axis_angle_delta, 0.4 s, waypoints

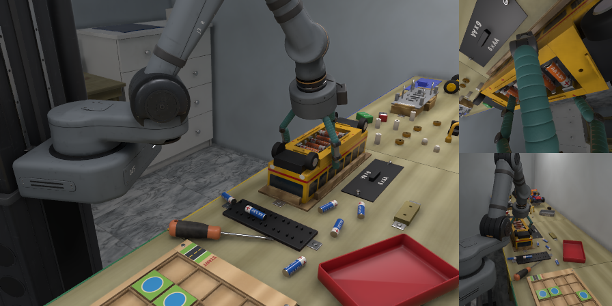R 539 231 70, 18 33 -93, -46 -80 -37, 128. Base. Camera 467 -644 461, -16 89 -42, 98 17 0

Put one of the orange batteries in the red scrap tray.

position: -0.3 -0.4 0.9; rotation: -0.55 0.81 -0.21 0.4; gripper: 12.8
base: 0.0 0.0 0.0
